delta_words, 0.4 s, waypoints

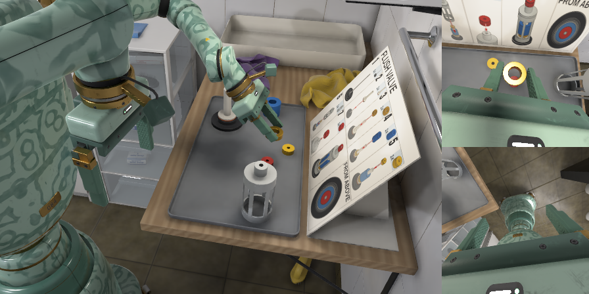R -135 380 395, 0 100 0, -38 0 -93, 110. L 135 591 746, 63 74 -23, -35 0 -94, 43. Base. Camera 1503, 0 65 76, 100 0 0

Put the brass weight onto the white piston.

R right 0 tipaway 0 L left 66 up 78 away 103 tipaway 1 cw 17 close 10
